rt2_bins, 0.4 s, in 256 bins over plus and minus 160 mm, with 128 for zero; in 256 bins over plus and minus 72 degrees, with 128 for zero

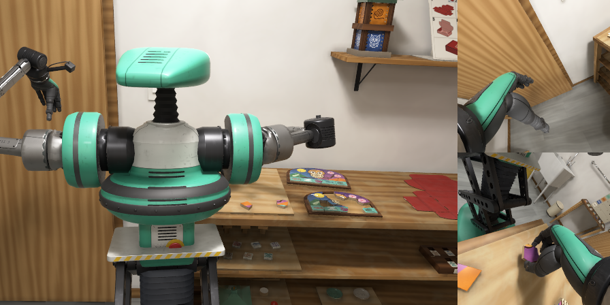R 369 -179 64, 0 2 -100, -45 89 2, 23, tips 15 19 124, 15 71 125, 7 44 69, -10 40 61, -21 40 55. L 447 374 328, 1 -1 -100, -100 0 -1, 96, tips 15 12 123, 21 -106 124, 4 -106 125, -13 -107 122, -28 -104 102. Base. Camera -942 15 681, 93 -17 -33, -16 -99 5

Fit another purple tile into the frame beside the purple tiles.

0 123 48 131 127 128 95 232 128 128 128 128 128 128 128 128 125 128 128 126 127 128 127 128 128 128 128 128 128 0 128 128 128 128 128 128 128 128 128 128 128 128 128 128 128 128 128 128
